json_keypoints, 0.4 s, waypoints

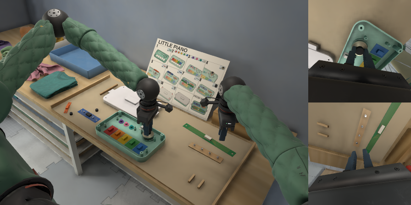R 736 -315 130, 0 0 -100, 82 58 0, 20. L 620 -40 60, 0 0 -100, -95 -32 0, 23. Camera 33 -596 802, 60 54 -59, 67 -74 1
{"right": {"points": [736.0, -315.0, 250.2, 720.0, -326.4, 130.1, 752.5, -303.5, 130.2]}, "left": {"points": [620.2, -40.0, 180.4, 599.6, -46.9, 60.4, 640.4, -33.2, 60.3]}}

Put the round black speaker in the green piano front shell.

{"left": {"points": [620.2, -40.8, 168.8, 610.5, -44.0, 48.9, 629.5, -37.6, 48.8]}}
